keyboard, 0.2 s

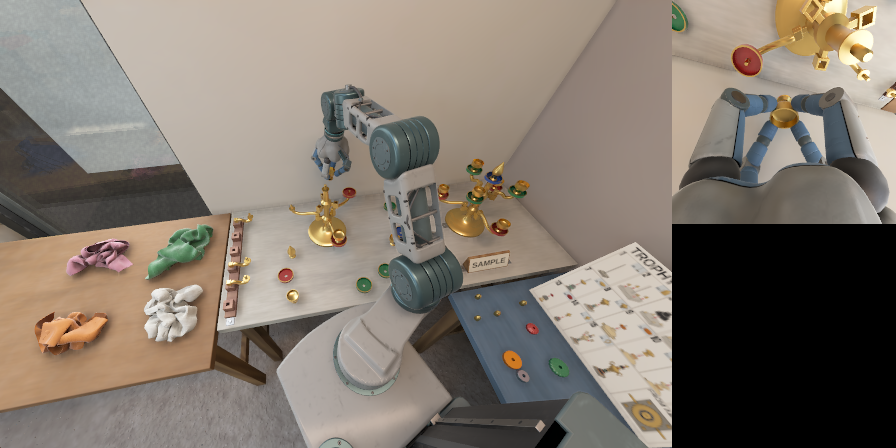R -22 536 691, -9 98 20, -94 -15 30, 33, tips 0 -26 157, 26 0 157, 0 27 157, -26 0 157. Base. Head -33 51. Camera 1550, 0 77 63, 100 0 0

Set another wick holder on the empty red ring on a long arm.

> d42 r3 w1 q2 x15
